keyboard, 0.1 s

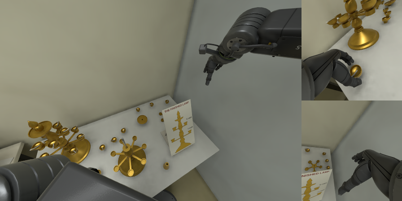R 239 234 371, 0 100 0, 32 0 95, 81, tips 13 -10 103, 18 89 104, 3 90 105, -11 90 102, -24 88 86. L -603 687 62, 26 97 0, 0 0 -100, 50, tips 13 -8 105, 20 -70 105, 5 -70 106, -8 -34 55, -18 -33 50. Base. Camera 1440, 0 72 70, 100 0 0

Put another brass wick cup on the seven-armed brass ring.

-
